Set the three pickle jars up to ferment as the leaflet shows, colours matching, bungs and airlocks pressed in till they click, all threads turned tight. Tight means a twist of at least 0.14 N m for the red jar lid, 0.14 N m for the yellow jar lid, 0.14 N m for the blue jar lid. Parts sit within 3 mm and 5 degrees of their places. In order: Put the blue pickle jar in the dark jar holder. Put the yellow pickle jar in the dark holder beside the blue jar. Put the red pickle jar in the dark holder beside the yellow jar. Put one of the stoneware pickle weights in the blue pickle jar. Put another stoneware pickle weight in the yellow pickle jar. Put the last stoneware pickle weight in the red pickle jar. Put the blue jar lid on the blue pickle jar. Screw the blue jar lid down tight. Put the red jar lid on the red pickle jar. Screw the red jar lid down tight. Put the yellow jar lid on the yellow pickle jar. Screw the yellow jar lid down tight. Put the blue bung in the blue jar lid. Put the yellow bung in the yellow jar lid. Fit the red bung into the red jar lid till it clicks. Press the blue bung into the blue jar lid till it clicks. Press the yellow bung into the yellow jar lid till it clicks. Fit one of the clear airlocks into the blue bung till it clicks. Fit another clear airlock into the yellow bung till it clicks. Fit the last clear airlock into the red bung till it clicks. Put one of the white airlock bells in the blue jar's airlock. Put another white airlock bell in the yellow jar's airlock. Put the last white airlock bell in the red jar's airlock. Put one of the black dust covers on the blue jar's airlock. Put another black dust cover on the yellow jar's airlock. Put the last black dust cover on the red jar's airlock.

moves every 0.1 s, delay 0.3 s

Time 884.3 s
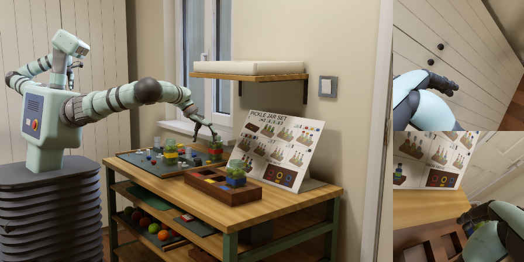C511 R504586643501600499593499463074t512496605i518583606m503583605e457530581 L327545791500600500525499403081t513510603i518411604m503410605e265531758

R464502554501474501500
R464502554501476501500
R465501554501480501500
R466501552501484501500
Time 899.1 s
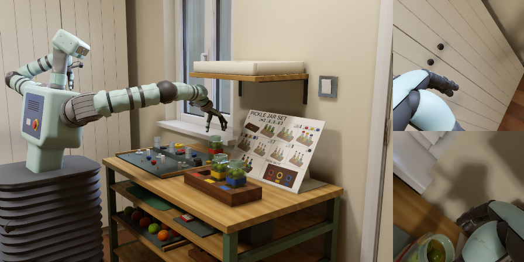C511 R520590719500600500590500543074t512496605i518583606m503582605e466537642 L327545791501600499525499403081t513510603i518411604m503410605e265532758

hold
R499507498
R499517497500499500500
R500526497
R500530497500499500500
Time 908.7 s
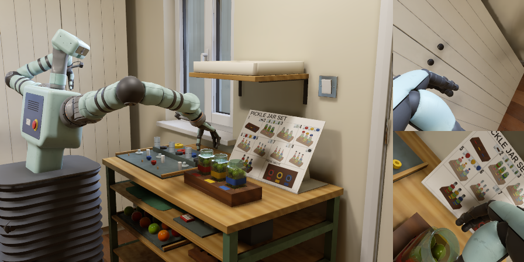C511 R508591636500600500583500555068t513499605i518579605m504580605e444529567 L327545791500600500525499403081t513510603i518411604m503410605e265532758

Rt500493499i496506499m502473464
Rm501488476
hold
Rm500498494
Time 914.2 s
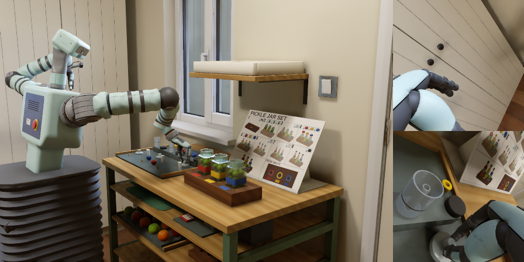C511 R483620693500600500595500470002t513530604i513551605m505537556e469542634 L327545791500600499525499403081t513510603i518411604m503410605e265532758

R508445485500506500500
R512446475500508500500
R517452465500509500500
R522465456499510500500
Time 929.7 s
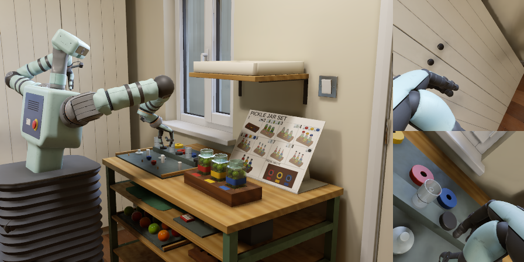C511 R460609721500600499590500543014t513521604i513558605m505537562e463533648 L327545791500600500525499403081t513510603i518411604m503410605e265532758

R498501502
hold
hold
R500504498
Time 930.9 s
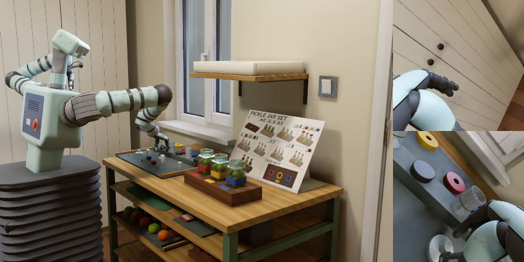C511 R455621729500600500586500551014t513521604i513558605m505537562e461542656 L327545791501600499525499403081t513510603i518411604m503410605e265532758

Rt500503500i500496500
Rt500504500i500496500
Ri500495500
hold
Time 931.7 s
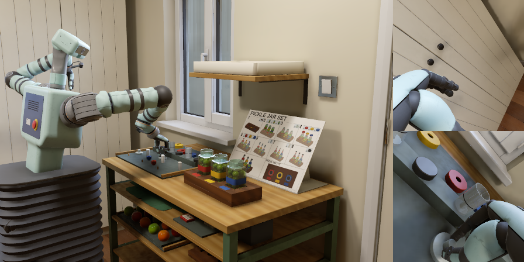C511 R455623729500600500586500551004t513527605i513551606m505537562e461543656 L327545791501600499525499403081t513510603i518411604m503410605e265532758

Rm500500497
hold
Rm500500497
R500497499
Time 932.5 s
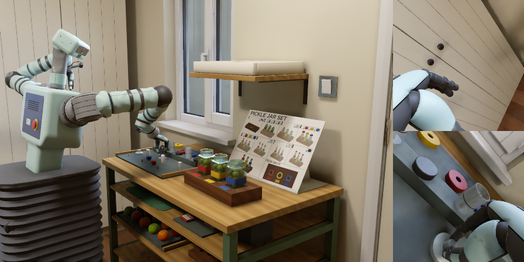C511 R455622729500600500586500551003t513528604i513550605m505537557e461542656 L327545791501600499525499403081t513510603i518411604m503410605e265532758

R517468470500506500500
R524470458500509500500
R528474452499512501500
R530479449499515501500
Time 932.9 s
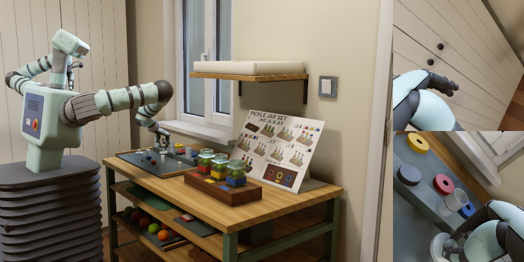C511 R457612725500600501587499549003t513528604i513550605m505537555e463536650 L327545791501600499525499403081t513510603i518411604m503410605e265531758

R530481447499518500500
R530482447499520500500
R531483447499522500500
R531484447499523500500
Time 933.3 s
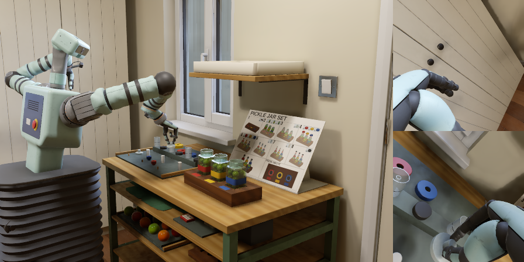C511 R469601705500600501594500533003t513528604i513550605m505537555e467527631 L327545791501600499525499403081t513510603i518411604m503410605e265531758

R530483447499524500500
R530483447499525500500
R531483447499524499500
R531484447499523499500
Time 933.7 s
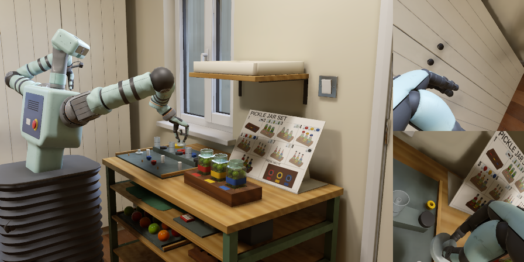C511 R482594682500600501600500502003t513528604i513550605m505537555e465522611 L327545791501600499525499403081t513510603i518411604m503410605e265531758

R530483448499522500500
R530483447499521500500
R530484447499520500500
R530485447499517500500
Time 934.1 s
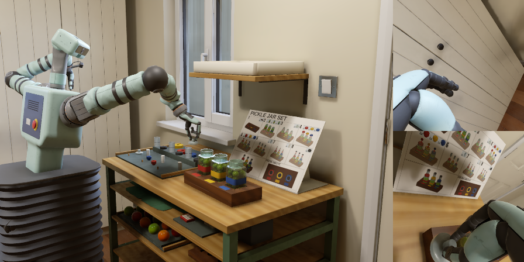C511 R496587659500600501594500466003t513528604i513550605m505537555e461521595 L327545791501600499525499403081t513510603i518411604m503410605e265531758

R530490448499514499500
R528495451499511499500
R522504460499507499500
R517513470499504499500
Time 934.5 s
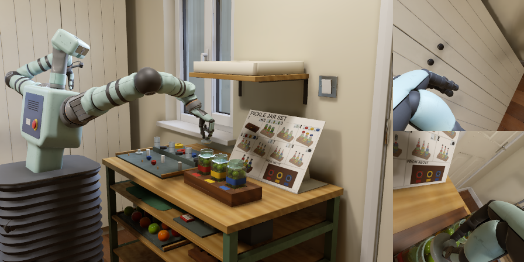C511 R509580636499600501580501441003t513528604i513550605m505537555e456522584 L327545791501600499525499403081t513510603i518411604m503410605e265531758

R510516482
R503514493
R500508498
hold
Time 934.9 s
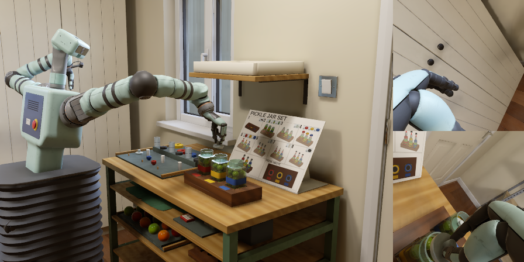C511 R519583618500600500573501431003t513528604i513550605m505537555e453525578 L327545791501600500525499403081t513510603i518411604m503410605e265531758

hold
hold
R499498499
hold
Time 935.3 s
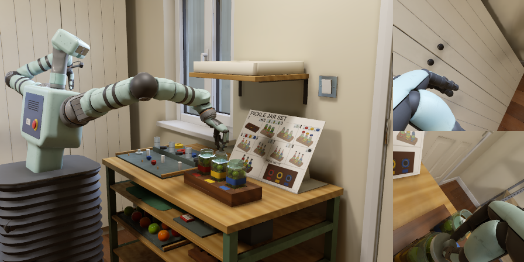C511 R521587616500600500573500431003t513528604i513550605m505537555e454526578 L327545791500600500525499403081t513510603i518411604m503410605e265531758

R498498500
hold
hold
R499498500
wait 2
R499499499
R499500498
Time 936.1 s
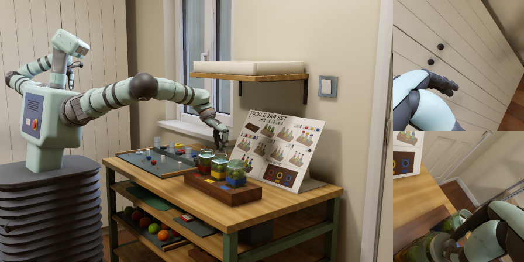C511 R520587616500600500573500431003t513528604i513550605m505537555e453526578 L327545791500600500525499403081t513510603i518411604m503410605e265531758

R499502498
R499503499
R499504500
R499505500
R499508500
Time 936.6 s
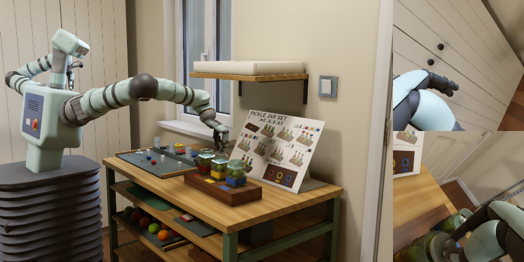C511 R520588616500600500573500431003t513528604i513550605m505537555e453526578 L327545791500600500525499403081t513510603i518411604m503410605e265531758

R499510499t502507498m500500499
R499508499
R499506499
R499504499
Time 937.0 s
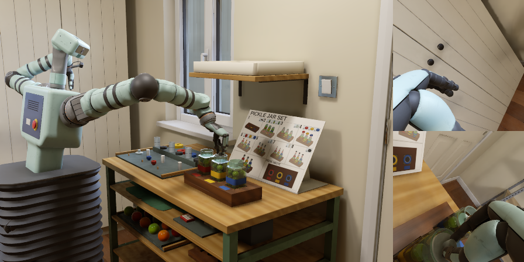C511 R520592616500600500573500431003t513528604i513550605m505537555e454527579 L327545791500600500525499403081t513510603i518411604m503410605e265531758

R499502500t500505499i500495499
R499500500t500502500i500498500
Rt500499500i500501500
Rt500499500
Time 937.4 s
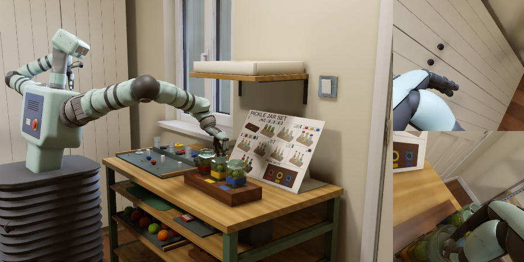C511 R520595616500600500573500431003t514528604i513550605m506537555e455528579 L327545791500600500525499403081t513510603i518411604m503410605e265531758

Rt500498500i500502500
Ri500501500
hold
Rt500498500
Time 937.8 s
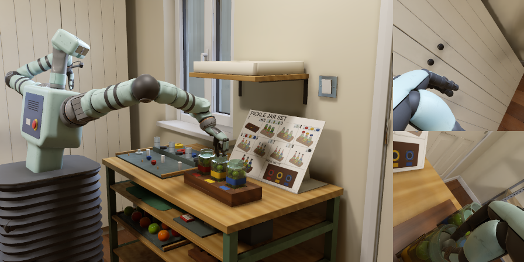C511 R520595616500600500573500431005t514527605i513552606m506537554e455528579 L327545791500600500525499403081t513510603i518411604m503410605e265531758

Ri500501500
hold
Rt500498500
Ri500502500
Rt500497500i500502499
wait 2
R499498499t499497501i499504501m500499508
Rt499501500i500499500m500499507
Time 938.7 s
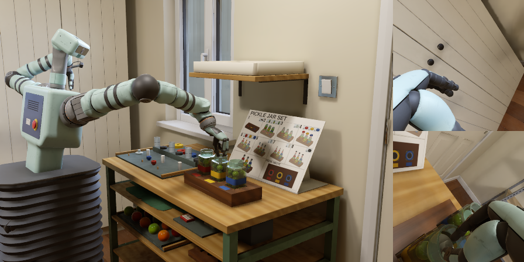C511 R520595616500600500573500431005t514527604i514552605m506537554e455528579 L327545791500600500525499403081t513510603i518411604m503410605e265531758

Rt499505499i500496499m500500503
Rm500500498
hold
Rt499496501i499504501m500500502
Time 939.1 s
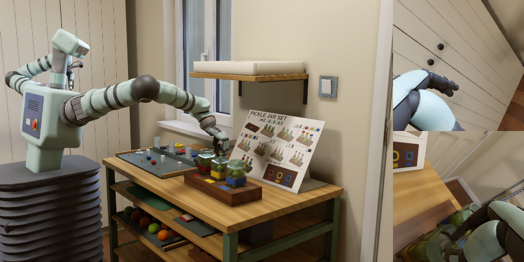C511 R520595616500600500573500431005t514527604i513552604m506536561e455528579 L327545791500600500525499403081t513510603i518411604m503410605e265531758

R499498500m500499503
R499497500t500495501m500500502
Ri500502501m500501502
hold
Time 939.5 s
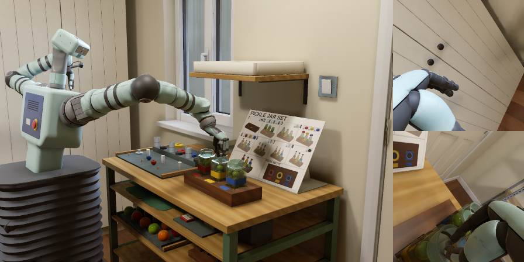C511 R520595616500600500573500431002t513529603i513551604m506536560e455528579 L327545791500600500525499403081t513510603i518411604m503410605e265531758

hold
R499493499
R499487499t500495501i500504500
R499483500t500494501i500505500
R497481503
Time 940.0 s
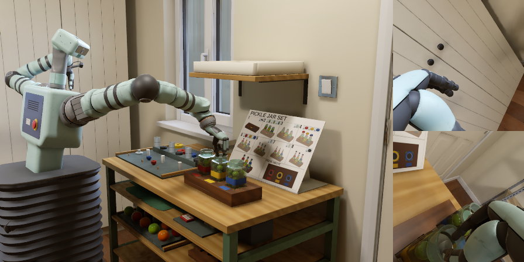C511 R520595616500600500573500431007t513526604i513554605m506537562e455528579 L327545791500600500525499403081t513510603i518411604m503410605e265531758

R492481510t500498500
R485483520500498500500
R476491532500496500500e504492511
R470498542500494500500
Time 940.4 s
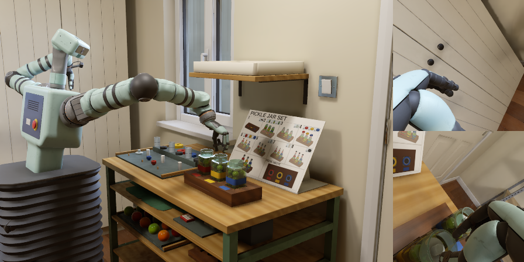C511 R520588616500600500573500431014t513521605i513558605m506537562e454527578 L327545791500600500525499403081t513510603i518411604m503410605e265531758

R466503548500490501500
R463507550500487501500
R463509550500484500500
R463510550501482501500
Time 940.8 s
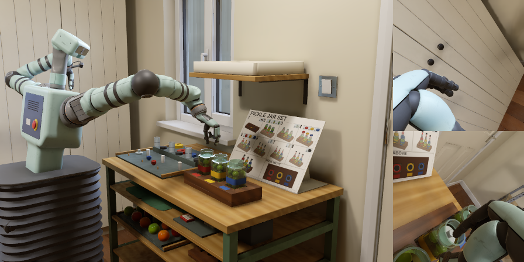C511 R510585630501600500577499436015t513520605i513559605m506537562e455524582 L327545791500600500525500403081t513510603i518411604m503410605e265532758

R463510550501480501500
R463510550500478501500
R463510551501476501500
R462510551501475501500e508500539
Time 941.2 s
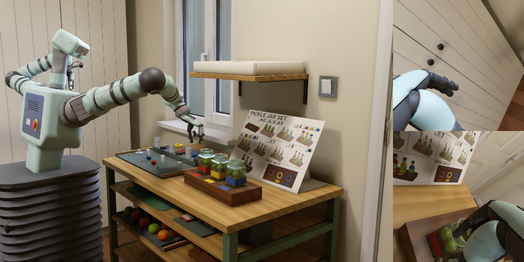C511 R495589653501600500589499455015t513520605i513559605m506537562e460522593 L327545791500600500525499403081t513510603i518411604m503410605e265531758

R462510551501475501500e506500542
R463510551501474501500
R463511550501474501500
R463511550501474501500
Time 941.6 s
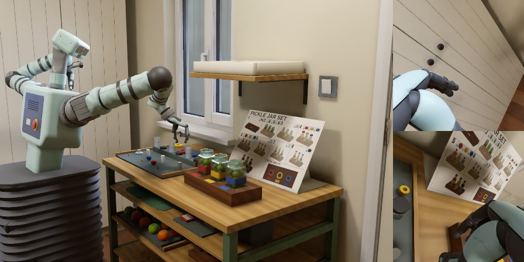C511 R478594676500600499599499489015t513520605i513559605m506537562e465521610 L327545791500600500525499403081t513510603i518411604m503410605e265531758

R463510551501475501500
R463510551501476500500
R463510551501477500500
R463510550501479501500
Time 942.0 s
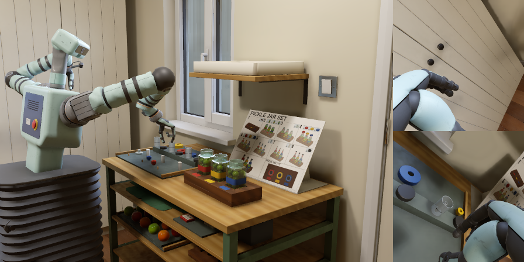C511 R462599699500600499596500528015t513520605i513559605m506537562e466523629 L327545791500600500525499403081t513510603i518411604m503410605e265531758

R463510550502481501500
R464510550502483501500
R464510550501486501500
R465510548501489500500
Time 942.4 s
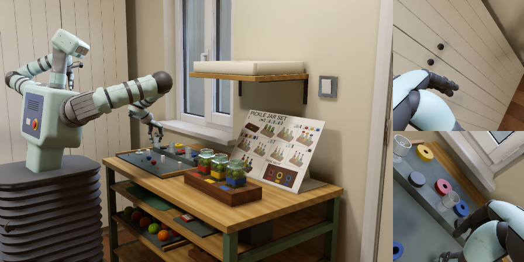C511 R446604722501600499581500559015t513520605i513559605m506537562e462528650 L327545791500600500525499403081t513510603i518411604m503410605e265531758

R469510541502492500500
R474509533
R483508523501498501500
R490508513
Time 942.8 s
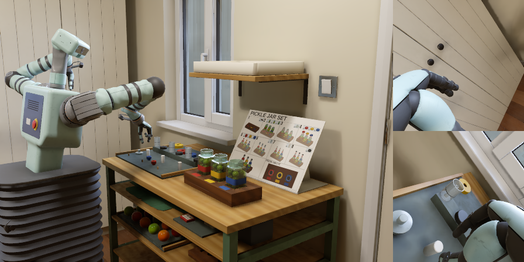C511 R431609744500600498567501575015t513520605i513559605m506537562e451535669 L327545791500600500525499403081t513510603i518411604m503410605e265531758

R496505505
hold
hold
hold
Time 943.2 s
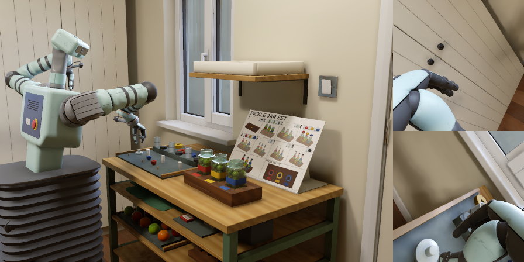C511 R423612755500600499563501577015t513520605i513559605m506537562e443541678 L327545791501600499525499403081t513510603i518411604m503410605e265531758

hold
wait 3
R500503498
R499509497
R499513497e500514502
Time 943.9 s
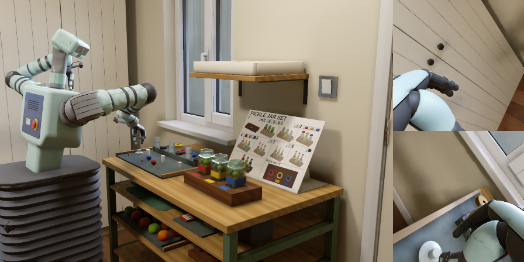C511 R422614756500600500563501577015t513520605i513559605m506537562e443541678 L327545791501600499525499403081t513510603i518411604m503410605e265531758

R499515498
R499513499501500499500
R500509498t500504500i500497500
R500504498t500506500i500495500
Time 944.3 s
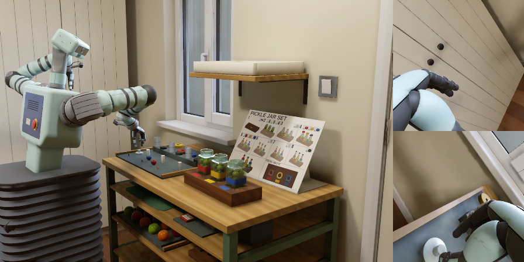C511 R422618756500600499563501577015t513520605i513559605m506537562e443544678 L327545791501600499525499403081t513510603i518411604m503410605e265531758

Rt500506500
Rt500505500i500495500
Rt500505500i500495500
Rt500505500i500495500
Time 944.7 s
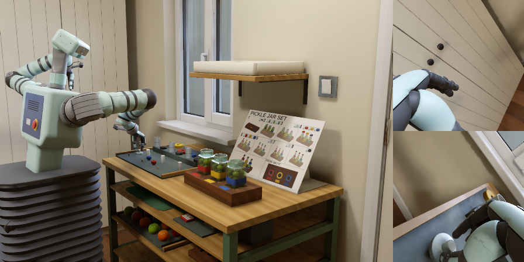C511 R422623756500600500563500577011t513523605i513556605m506537562e443548679 L327545791501600499525499403081t513510603i518411604m503410605e265531758

Rt500502499i500498499
Rt500506498i501495498m500500498
Rt500507498i501494498m500500497
Rt500507498i501493498
